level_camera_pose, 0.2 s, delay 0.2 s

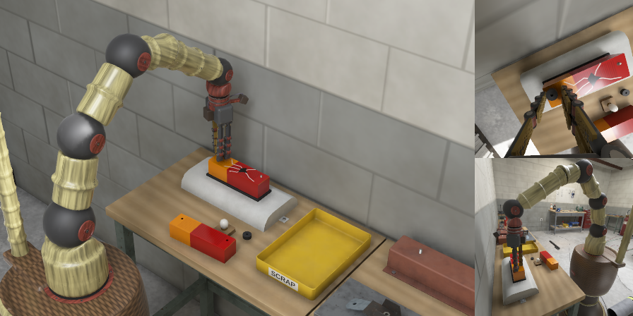R -56 1322 1926, 0 100 -1, 47 0 -88, 34. Camera 1460, 0 57 82, 100 0 0
R486831731500600499547500412034

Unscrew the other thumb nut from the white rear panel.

R485831732500600499453499412034
